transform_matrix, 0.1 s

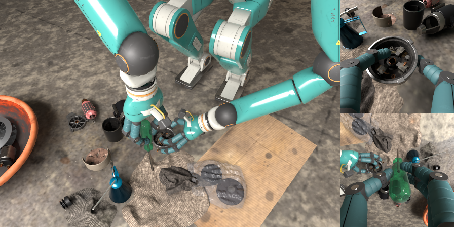R 571 76 337, 2 -2 -100, 96 -28 2, 13, tips 0 -15 145, 12 12 145, -12 18 146. L 428 17 97, 40 -73 -55, -90 -41 -11, 55, tips 0 37 147, 12 -18 144, -12 -52 147. Camera 828 325 846, -51 -36 -78, -54 84 -4
right matrix: 0.280 0.960 0.018 0.571 0.960 -0.279 -0.024 0.076 -0.018 0.024 -1.000 0.337; gripper: 0.013; thumb: 0.000 -0.015 0.145; index: 0.012 0.012 0.145; middle: -0.012 0.018 0.146
left matrix: 0.146 -0.905 0.400 0.428 -0.540 -0.412 -0.734 0.017 0.829 -0.109 -0.548 0.097; gripper: 0.055; thumb: 0.000 0.037 0.147; index: 0.012 -0.018 0.144; middle: -0.012 -0.052 0.147

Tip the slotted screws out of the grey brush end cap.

right matrix: 0.280 0.960 0.019 0.571 0.960 -0.279 -0.025 0.076 -0.018 0.025 -1.000 0.337; gripper: 0.000; thumb: 0.000 0.013 0.130; index: 0.012 -0.007 0.136; middle: -0.012 -0.010 0.132
left matrix: 0.224 -0.849 0.478 0.445 -0.503 -0.521 -0.690 0.057 0.835 -0.086 -0.543 0.104; gripper: 0.040; thumb: 0.000 0.015 0.142; middle: -0.012 -0.023 0.145
